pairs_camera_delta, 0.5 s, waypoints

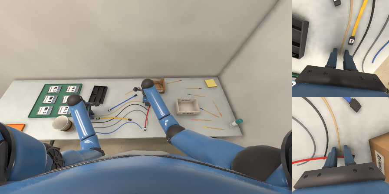R 11 43 888, 0 51 86, 19 -84 50, 24. L -385 135 833, 1 51 86, 15 85 -50, 23. Base. Camera 1596, 0 -51 -86

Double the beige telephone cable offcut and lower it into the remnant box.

R: position x=+0 y=+1 z=+1 rotation rx=-0.3 ry=-0.2 rz=-0.3 grip=-24 | L: position x=+0 y=+0 z=+0 grip=-22 | base forward=+0 left=+0 turn_left=+0.0
